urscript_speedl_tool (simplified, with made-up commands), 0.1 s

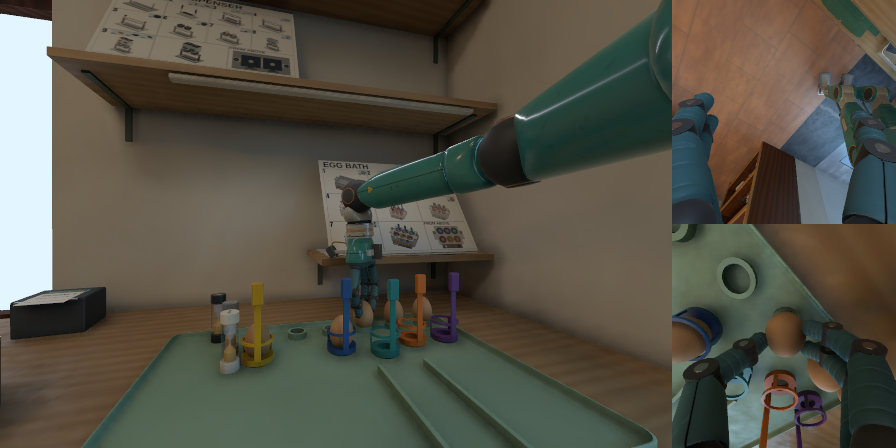R 57 176 594, 4 100 -2, 46 0 89, 30, tips 0 -23 145, 12 24 147, -12 24 146. L -429 -12 -330, 0 100 0, 70 0 72, 126, tips 0 75 145, 12 -74 147, -12 -74 147. Base. Head -46 0. Camera 230, 0 0 100, 100 0 0

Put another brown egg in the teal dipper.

right: speedl(in_tool([-0.004, 0.001, -0.100, 0.00, 0.00, 0.00]), a=5)
right: rq_move(224)
right: set_thumb([0.000, 0.000, 0.000])
right: set_index([0.000, 0.000, 0.000])
right: set_middle([0.000, 0.000, 0.000])
left: speedl(in_tool([0.000, 0.000, 0.000, 0.00, 0.00, 0.00]), a=5)
left: rq_move(0)
left: set_thumb([0.000, 0.000, 0.000])
left: set_index([0.000, 0.000, 0.000])
left: set_middle([0.000, 0.000, 0.000])
set_base([0.000, 0.000, 0.00])
set_head([0.00, 0.00])
